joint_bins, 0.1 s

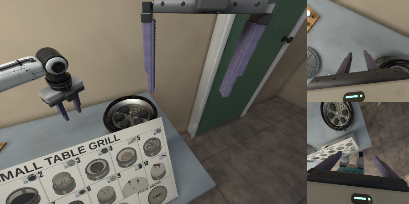R joints 138 16 -99 86 -45 98 -110, 371 -36 418, 0 0 -100, 0 -100 0, 128. L joints 86 58 -83 93 72 -96 98, 521 401 157, 12 25 -96, 90 -44 0, 46. Torso joints 333. Base. Camera 155 9 553, 77 8 -63, 10 -99 0

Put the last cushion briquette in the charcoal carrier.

128 128 128 128 128 128 128 255 128 143 126 133 129 132 127 93 128 128 128 128
